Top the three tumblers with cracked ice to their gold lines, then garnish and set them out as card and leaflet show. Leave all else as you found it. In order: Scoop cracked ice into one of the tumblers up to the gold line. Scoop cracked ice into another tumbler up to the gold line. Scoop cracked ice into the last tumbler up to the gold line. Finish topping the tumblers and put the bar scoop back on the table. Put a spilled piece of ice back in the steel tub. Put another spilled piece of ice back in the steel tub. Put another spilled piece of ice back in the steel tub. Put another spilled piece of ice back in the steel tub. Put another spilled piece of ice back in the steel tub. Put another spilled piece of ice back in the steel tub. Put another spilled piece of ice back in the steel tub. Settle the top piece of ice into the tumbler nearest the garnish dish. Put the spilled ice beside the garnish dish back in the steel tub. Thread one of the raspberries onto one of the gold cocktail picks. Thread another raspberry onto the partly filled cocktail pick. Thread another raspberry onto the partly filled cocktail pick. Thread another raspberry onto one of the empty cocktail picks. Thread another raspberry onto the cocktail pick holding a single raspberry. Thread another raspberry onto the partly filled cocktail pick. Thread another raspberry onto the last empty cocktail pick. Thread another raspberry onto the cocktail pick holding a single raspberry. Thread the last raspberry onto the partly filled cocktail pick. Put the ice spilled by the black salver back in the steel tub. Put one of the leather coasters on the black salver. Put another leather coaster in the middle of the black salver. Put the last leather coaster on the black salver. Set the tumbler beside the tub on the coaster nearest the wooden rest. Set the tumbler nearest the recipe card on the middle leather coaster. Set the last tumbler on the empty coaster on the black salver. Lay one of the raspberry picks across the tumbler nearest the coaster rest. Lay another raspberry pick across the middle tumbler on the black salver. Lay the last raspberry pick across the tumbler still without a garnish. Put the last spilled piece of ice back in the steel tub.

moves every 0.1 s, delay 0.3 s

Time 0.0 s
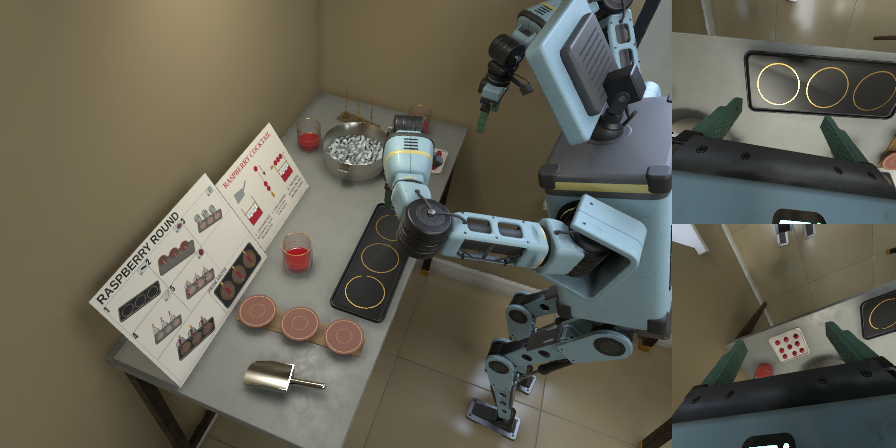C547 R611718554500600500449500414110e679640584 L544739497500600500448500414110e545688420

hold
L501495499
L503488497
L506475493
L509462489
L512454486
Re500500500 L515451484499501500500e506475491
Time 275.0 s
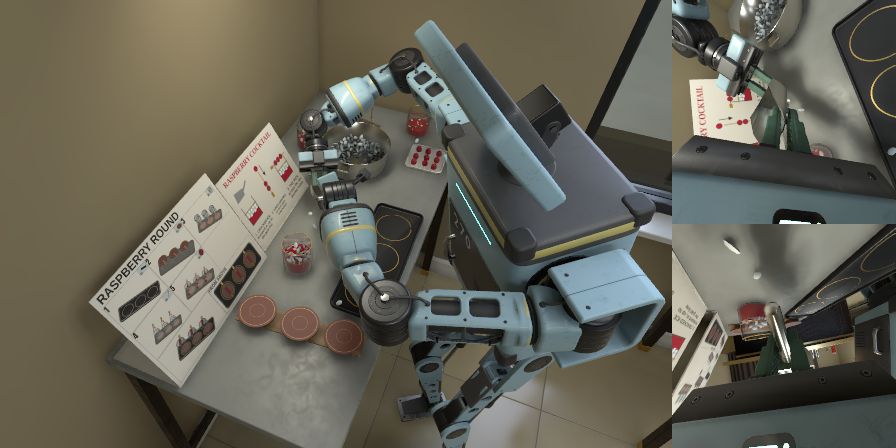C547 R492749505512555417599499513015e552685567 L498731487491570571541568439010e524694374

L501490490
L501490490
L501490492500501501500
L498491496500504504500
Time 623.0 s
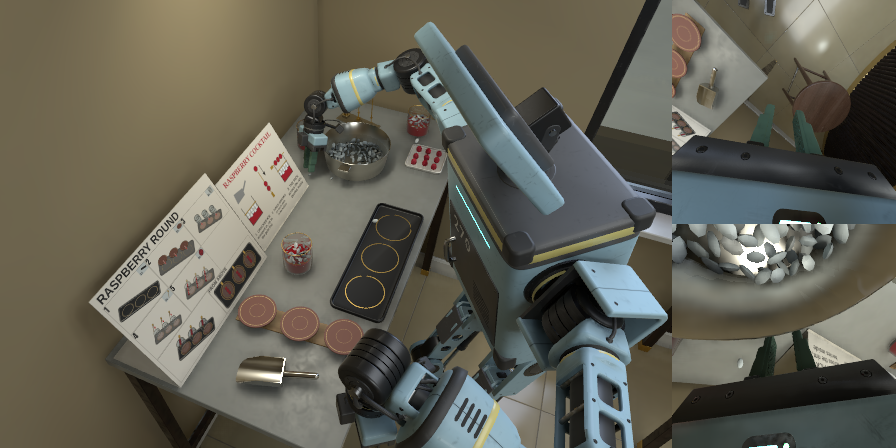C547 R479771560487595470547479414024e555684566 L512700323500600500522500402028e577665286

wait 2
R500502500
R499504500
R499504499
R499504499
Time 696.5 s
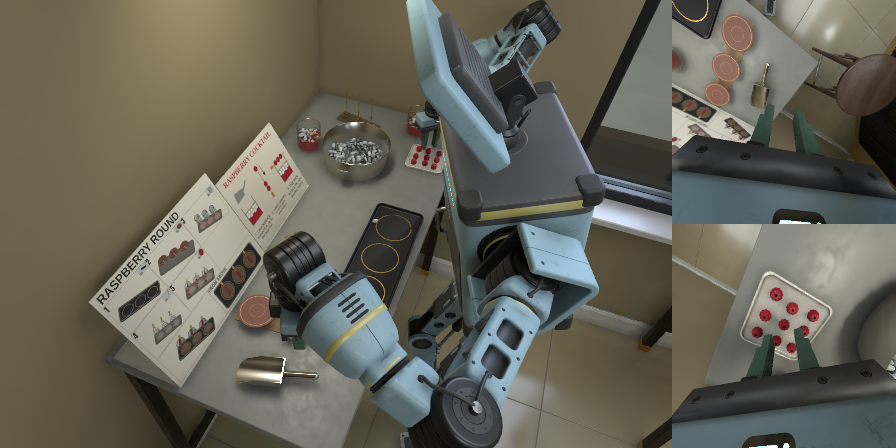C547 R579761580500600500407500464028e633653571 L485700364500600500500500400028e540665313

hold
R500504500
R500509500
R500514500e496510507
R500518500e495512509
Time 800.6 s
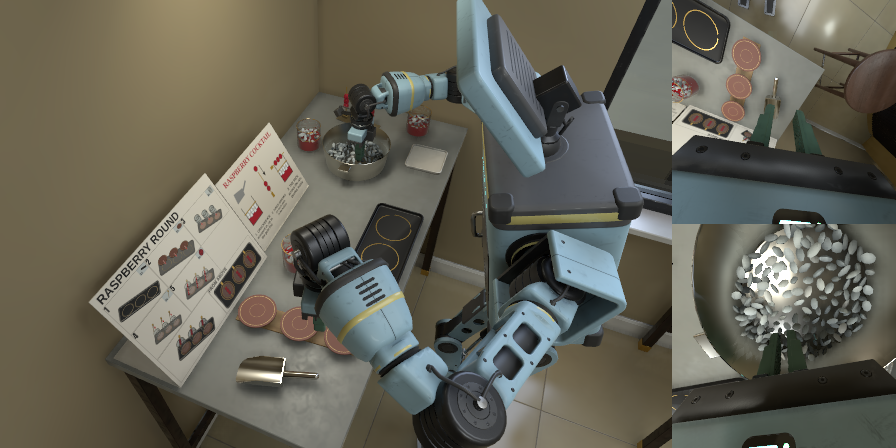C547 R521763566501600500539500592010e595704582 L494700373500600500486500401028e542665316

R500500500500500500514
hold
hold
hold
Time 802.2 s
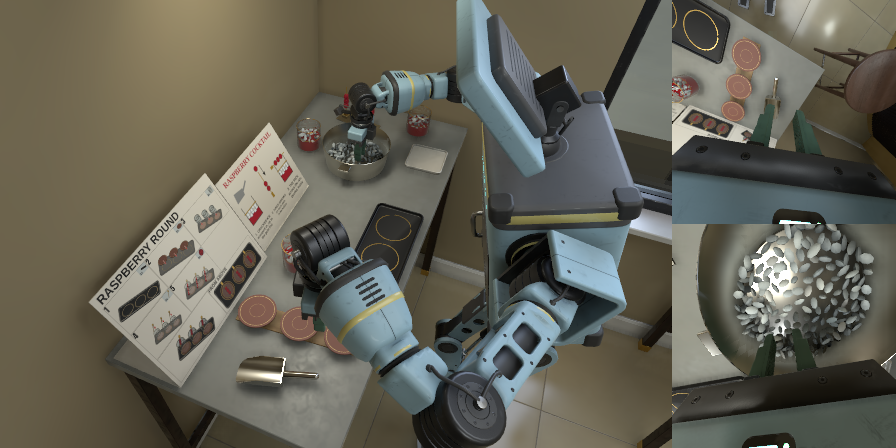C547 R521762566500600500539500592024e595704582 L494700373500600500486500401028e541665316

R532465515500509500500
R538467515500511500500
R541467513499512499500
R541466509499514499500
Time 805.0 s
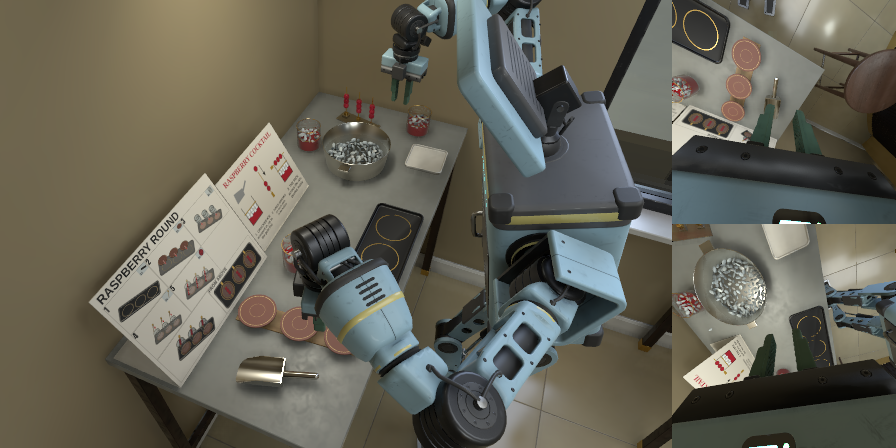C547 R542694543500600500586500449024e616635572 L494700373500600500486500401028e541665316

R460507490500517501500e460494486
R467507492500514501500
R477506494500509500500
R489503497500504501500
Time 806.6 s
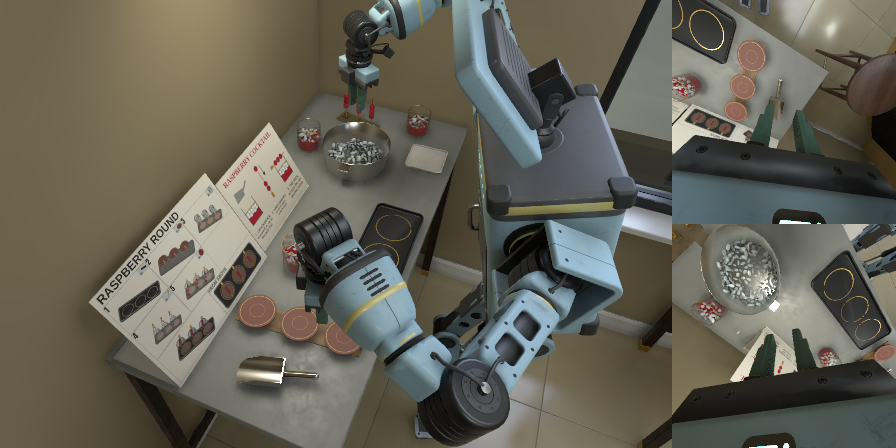C547 R513698543500600500562500421024e586624566 L495700378500600500489500401028e544666321

B507473513
B505477511
B504484508
B502491504
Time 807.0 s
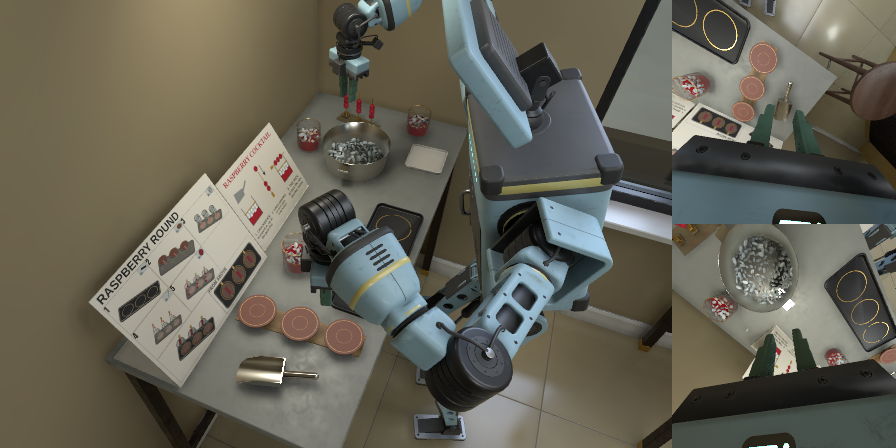C547 R507699553500600500565500424024e579624579 L496700388500600500493500400028e547665332

hold
hold
hold
hold
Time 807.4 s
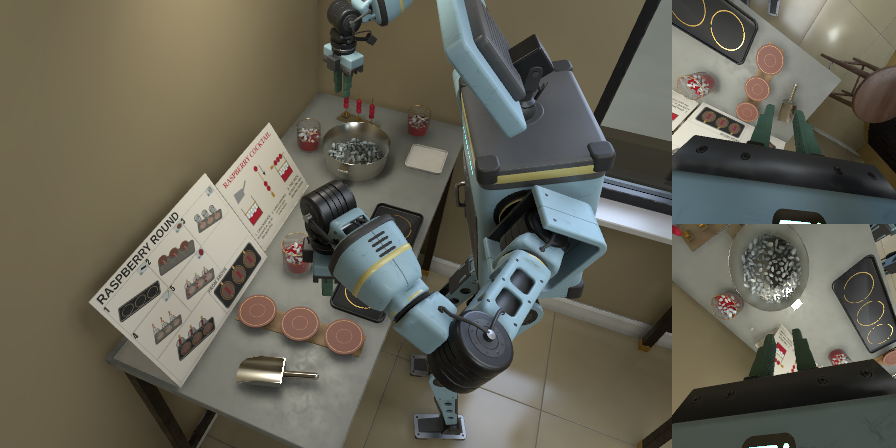C547 R504699558500600500567500426024e575624586 L497700392500600500496500400028e549665339

hold
L495506504500500500516
L489513508500501500533
L481523513
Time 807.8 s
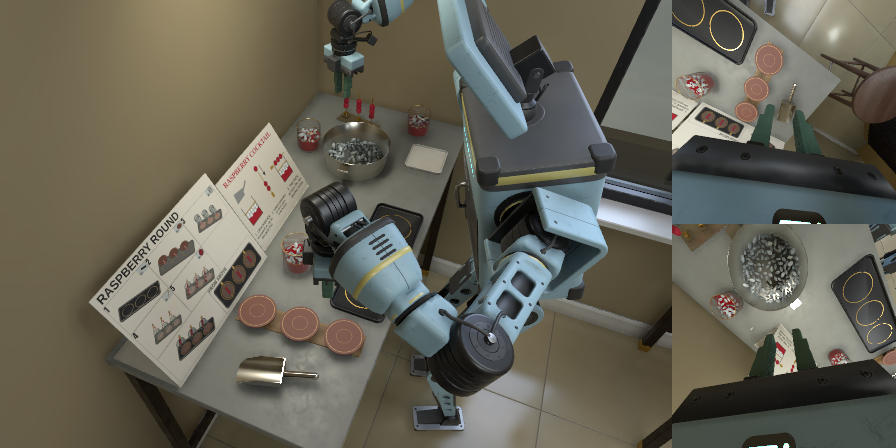C547 R505699557500600500567500426024e575624586 L497700391500600500496500400028e549665339

L475531518500501500527
L471536522500502500500
L469538524500502500519
L468538524500502501500e475511524
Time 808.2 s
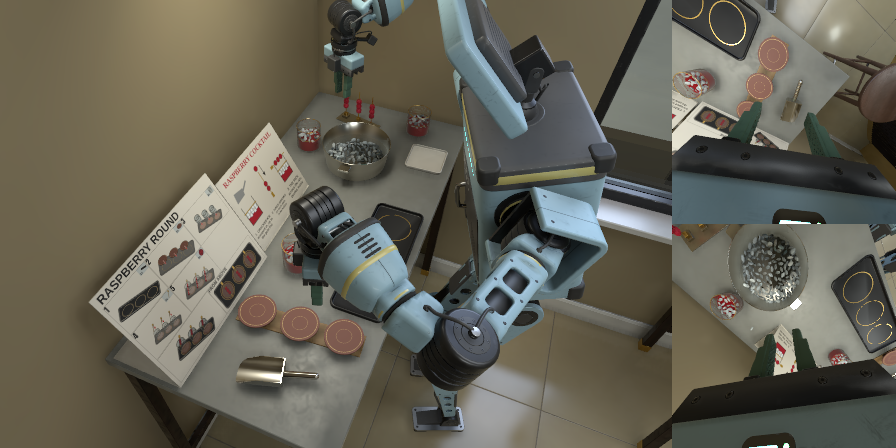C547 R505698557500600500567500426024e575624586 L491707396500600500495500400067e545667341

L468538523500502501518e476511526
L468538523500502501500e476513528
L468539523500502501503e477516531
L468539524500502500500e478518534
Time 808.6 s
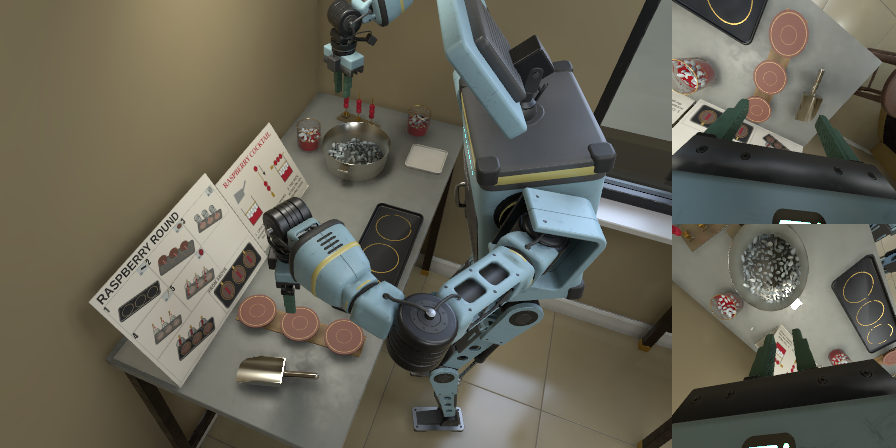C547 R504699557500600500567500426024e575624586 L477724406501600500491500400100e534672351

L468538523501502501500e480518536
L470539522e482520537
L472533521500502501500
L479526516
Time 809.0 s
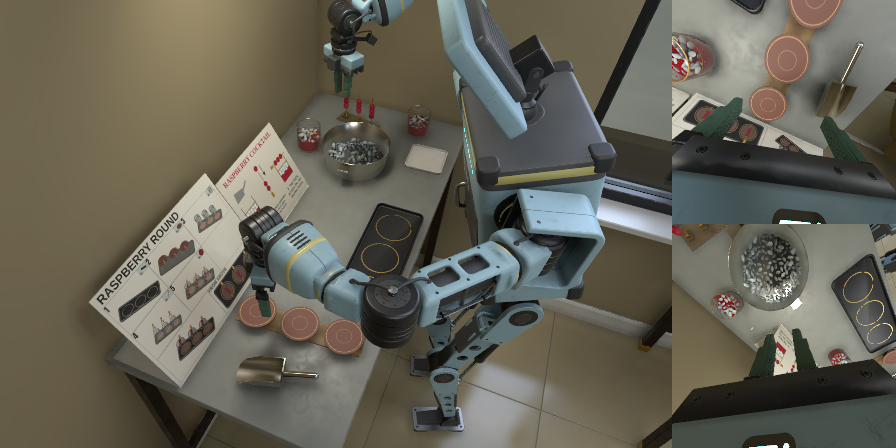C547 R505698557500600500567500426024e575624586 L463741416501600500488500401110e523678365

L486516510
L493507504
hold
L500500500
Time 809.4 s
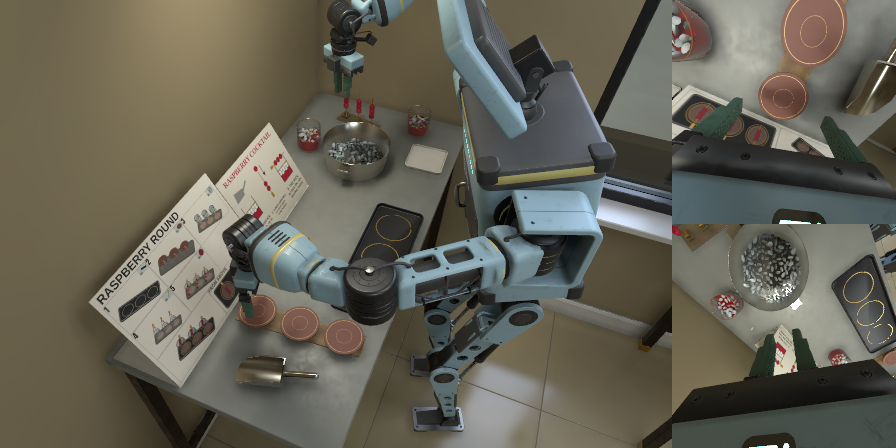C547 R504699557500600500567500426024e575624586 L453754424501600500486500401110e517687381

hold
L500501500
L500507499
L500515499
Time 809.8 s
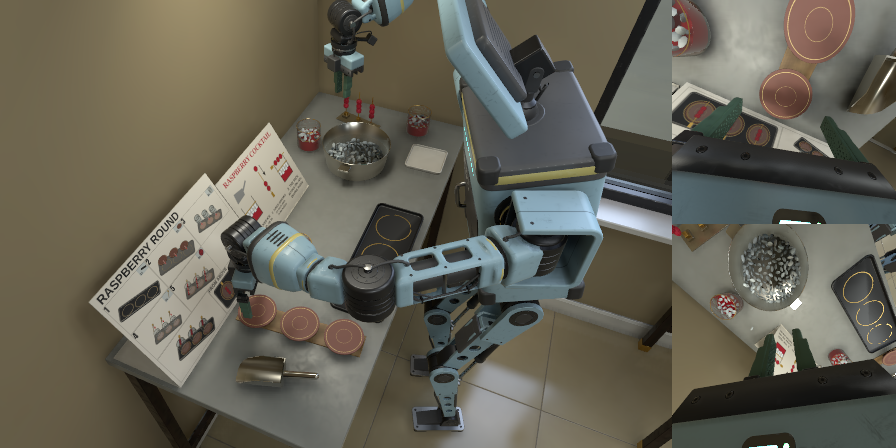C547 R505699557500600500567500426024e575624586 L452755424500600500486500401110e516688384

L500524498
L500530498
L500527499
L500520500
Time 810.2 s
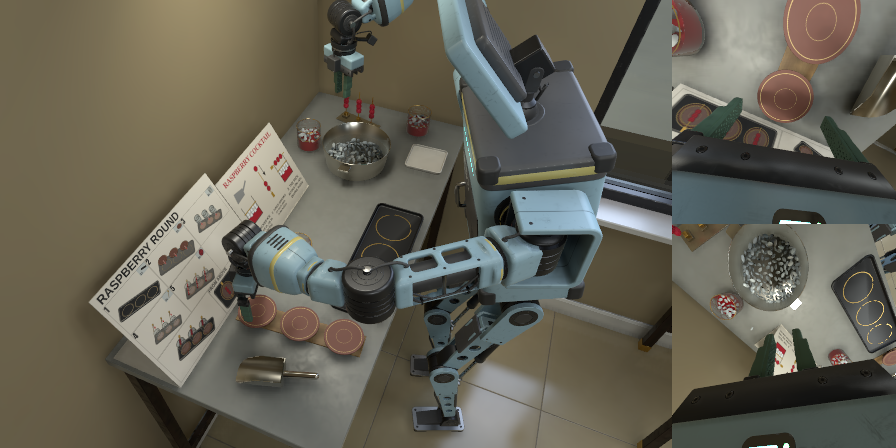C547 R505699557500600500567500426024e575624586 L452760424500600500486500401110e516690384

L500513500
L500508500
L500504500
hold
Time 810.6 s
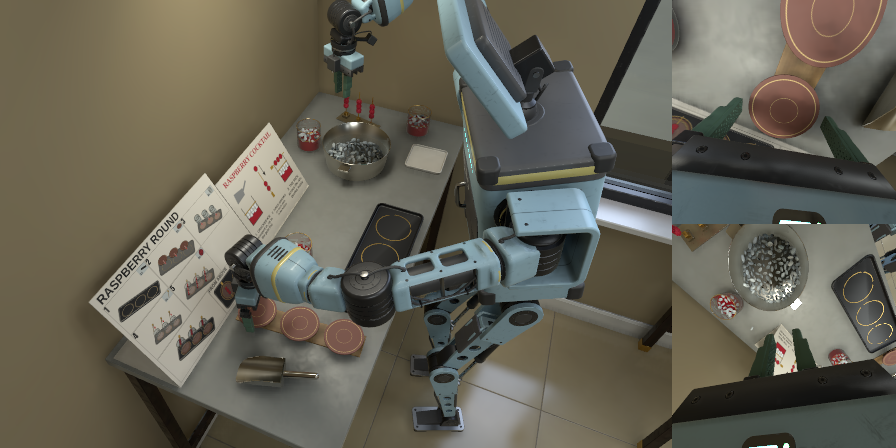C547 R504699557500600500567500426024e575624586 L452770424500600500486500401110e516696386

L500500500
L500499500500500500493
hold
L500500500
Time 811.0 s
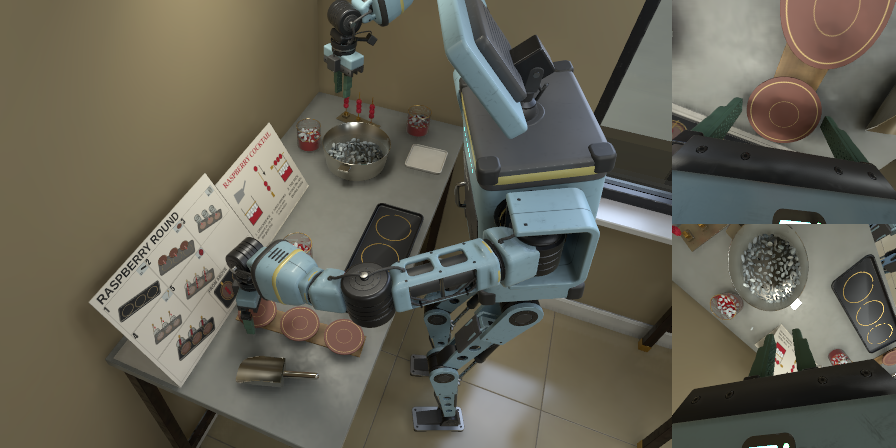C547 R505699557500600500567500426024e575624586 L452772424500600500486500401110e517697386

L500500500500500500493
hold
L500500500500500500493
hold
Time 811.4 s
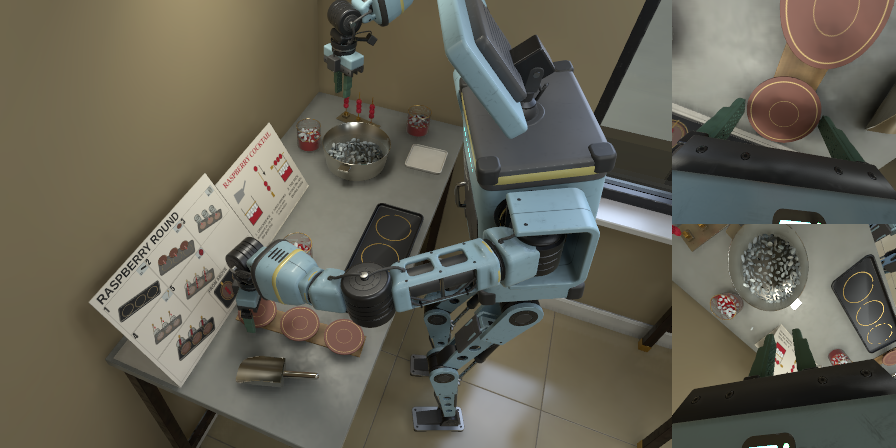C547 R505699557500600500567500426024e575624586 L452772424500600500486500401097e516697386

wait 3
L500496500
L501491500e499491496
L507483502500498500500
L515477504500496500500
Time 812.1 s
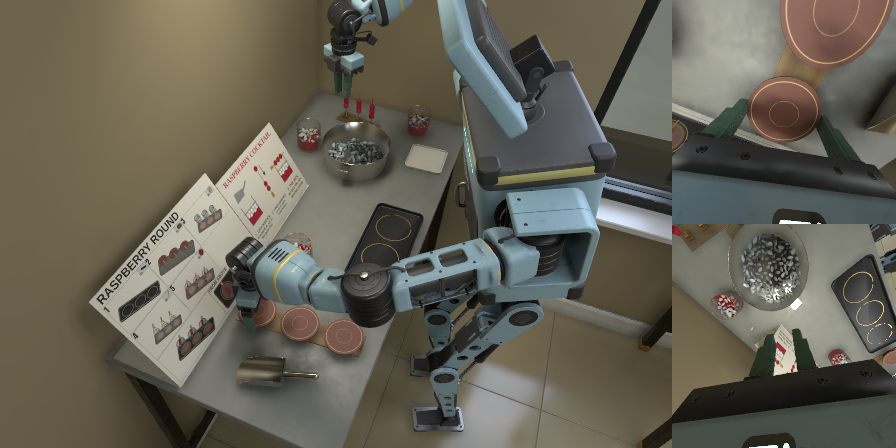C547 R505699557500600500567500426024e575624586 L452772424500600500486500401096e517697386

L527474508500494500500
L538476512500492499500
L544478515500491499500
L546480518500490499500e506486483
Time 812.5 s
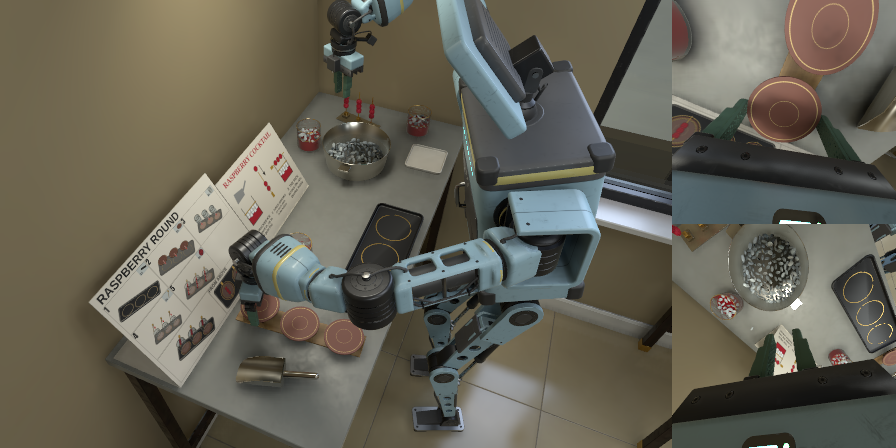C547 R504699557500600500567500426024e575624586 L455765425499600500489500401096e517692381

L546482522500490499500e504487490
L546485525500490499500e502491496
L545489528500489499500e499494502
L544493531500490499500
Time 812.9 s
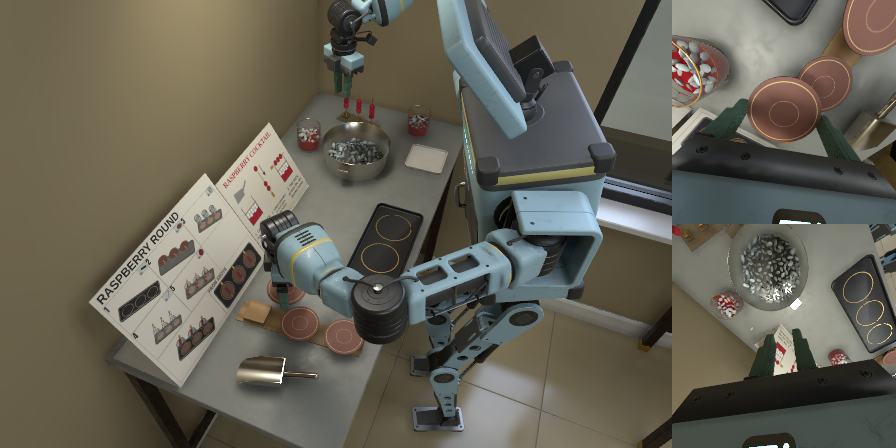C547 R505699557500600500567500426024e575624586 L471756430499600500500500400096e520686371

L542497534500490500500
L540499536500490500500
L538502538500491499500
L537504539500491499500
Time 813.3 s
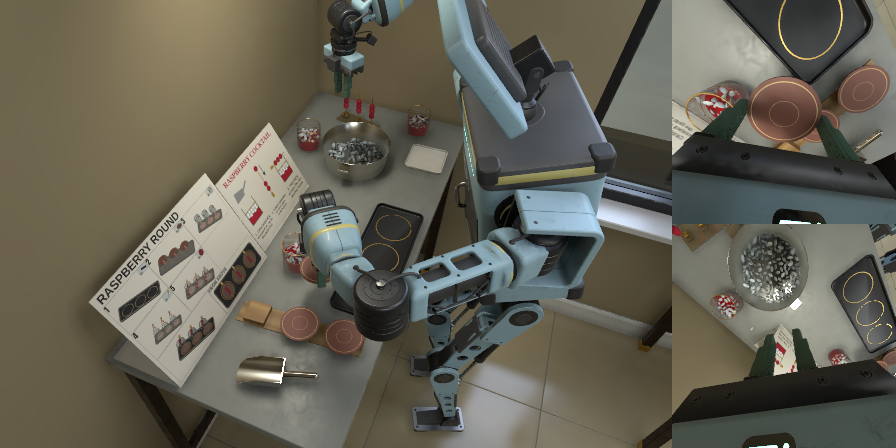C547 R505699557500600500567500426024e575624586 L493750443500600500518500402096e520683372

L536506540500490500500e490504537
L535507541500490500500e492504541
L534506542500491500500e494506544
L534505542501491500500e497507545
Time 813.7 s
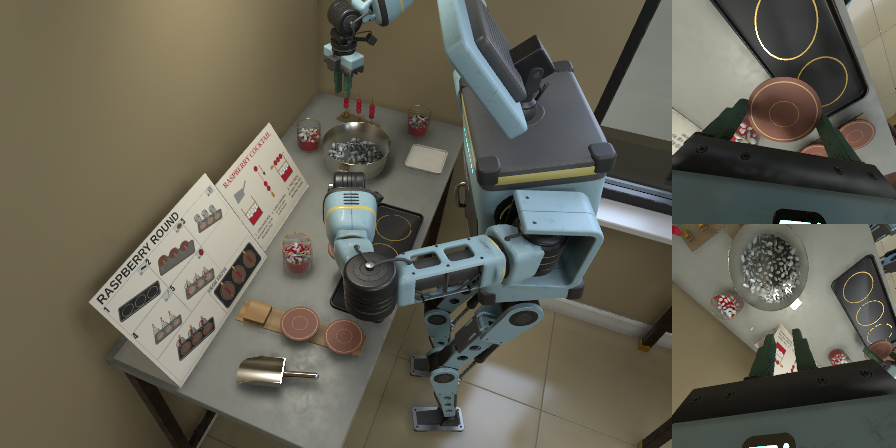C547 R505699557500600500567500426024e575624586 L510751460500600500532500405096e516685384

L535505541501491500500
L535501540501491500500
L535498538500491500500
L533496534500492500500
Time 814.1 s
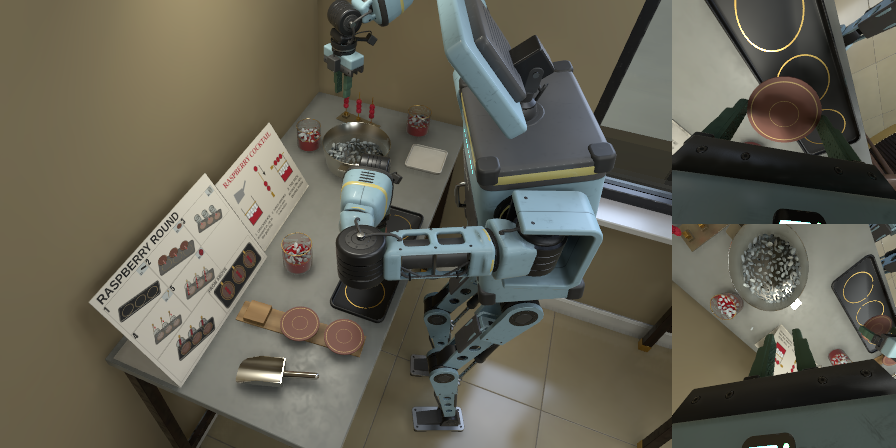C547 R505699557500600500567500426024e575624586 L524753476500600499544499410096e513687404

L526496525500495500500
L517497515500497500500
L508499506
L502500501
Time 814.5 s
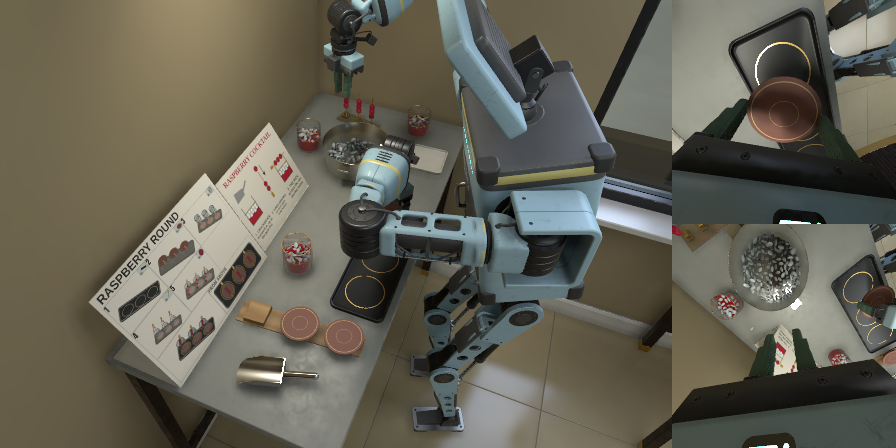C547 R505699557500600500567500426024e575624586 L541753495500600500557500418096e515690423

L500500500
hold
L500501500
L499508501
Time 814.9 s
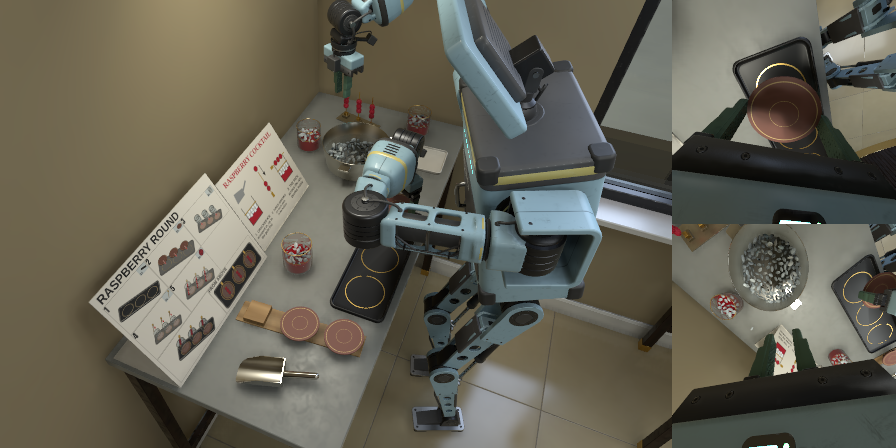C547 R505699557500600500567500426024e575624586 L545752499500600499560500420096e516690429

L498517502
L498527502e502512502
L497534503e503515502
L498534503e504517502
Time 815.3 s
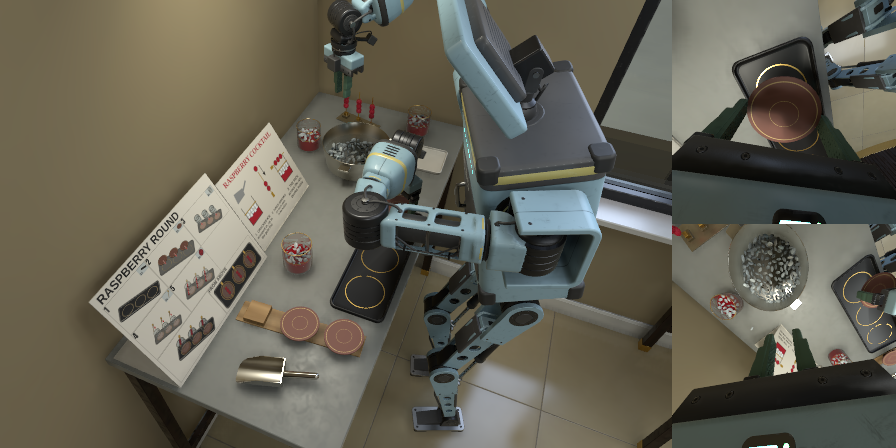C547 R505699557500600500567500426024e575624586 L545755500500600500560500420096e516691429

L499529502501499500500e504515502
L499522501
L500516500500500500500
L500510500
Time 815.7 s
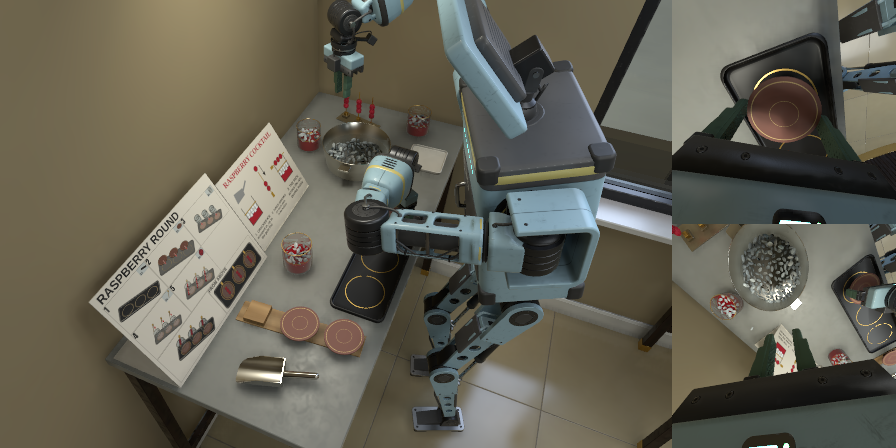C547 R505699557500600500567500426024e575624586 L544769501500600499560500420096e518697430

L500506500
hold
hold
hold
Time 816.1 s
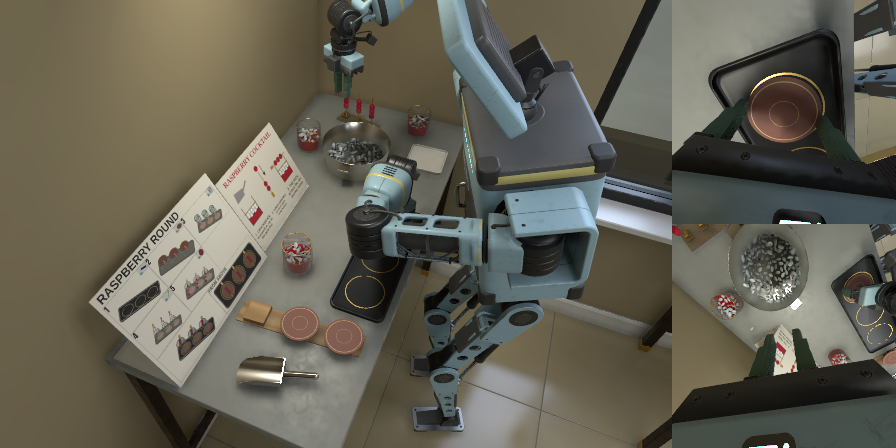C547 R505699557500600500567500426024e575624586 L544775501500600500560500420096e519702430

L500500500
L500502500
L500503500
L500503500
L500500500
hold
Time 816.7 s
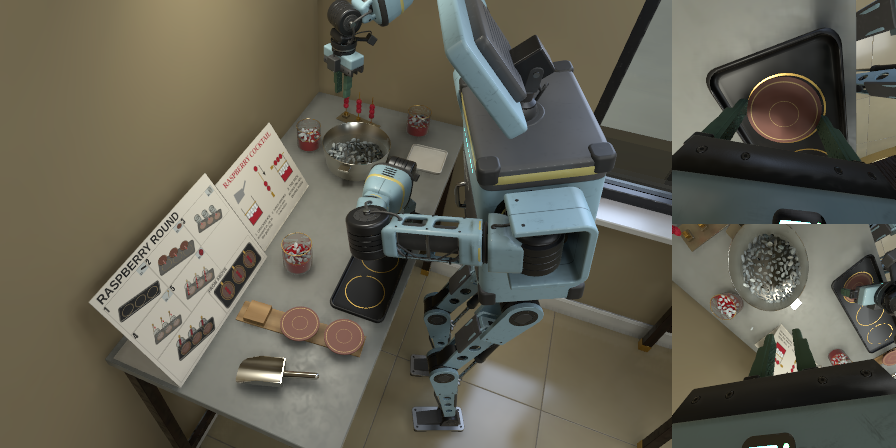C547 R505699557500600500567500426024e575624586 L544776501500600500560500420096e519702430

hold
hold
hold
hold
L500500500500500500514
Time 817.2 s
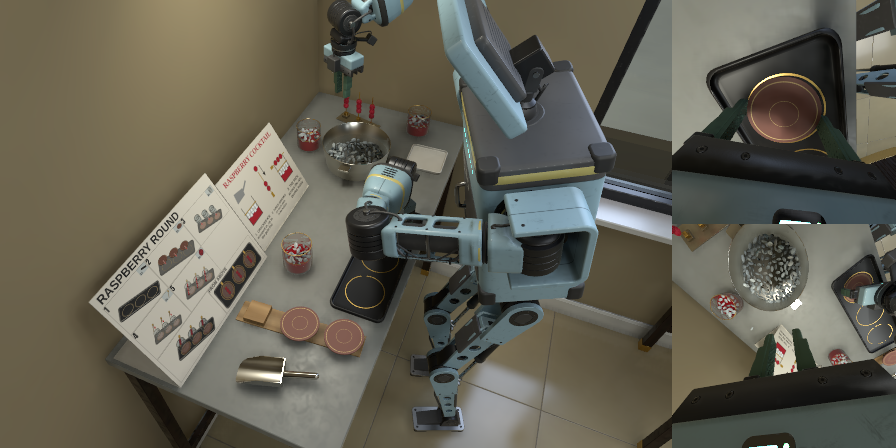C547 R505699557500600500567500426024e575624586 L544776501500600500560500420096e519702430

hold
hold
hold
hold
hold
